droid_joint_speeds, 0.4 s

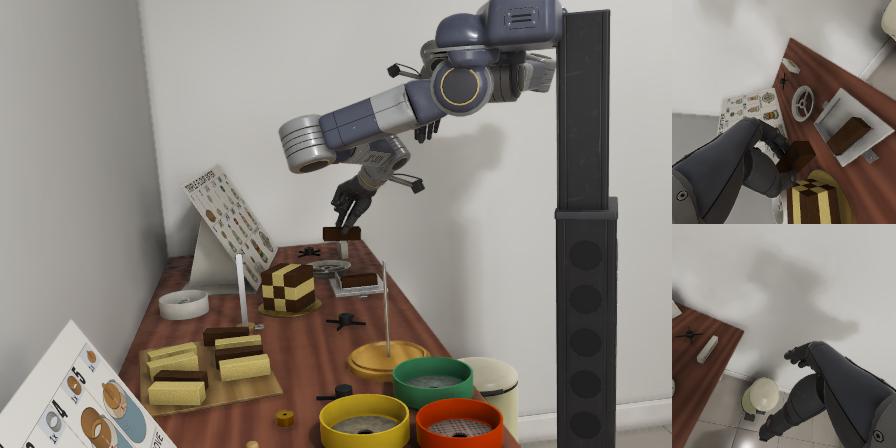R joints 97 93 -72 133 67 -106 104, 319 -406 346, 12 5 -99, 29 -96 -2, 96, tips 15 -12 123, 21 106 124, 4 106 125, -13 107 122, -28 104 102. L joints 6 72 -106 102 20 -73 43, 431 -78 166, 46 27 -85, -51 86 1, 22, tips 15 -26 124, 24 -64 125, 7 -64 125, -10 -41 60, -21 -40 54. Torso joints 670. Base. Camera -161 1474 515, 36 -91 -20, -93 -35 -7

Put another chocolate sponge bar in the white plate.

[-0.01, 0.00, 0.00, 0.00, 0.00, -0.01, 0.01, 0.00, 0.000, 0.000, 0.000, 0.000, 0.000, 0.000, 0.000, 0.000, 0.000, 0.000, 0.000, 0.000, 0.000, 0.000, 0.000, -0.59, -0.21, 0.09, -0.75, -0.03, 0.31, 0.05, 0.92, 0.000, 0.000, 0.000, 0.000, 0.000, 0.000, 0.000, 0.000, 0.000, 0.000, 0.000, 0.000, 0.000, 0.000, 0.000, 0.000, 0.000, 0.000, 0.000]
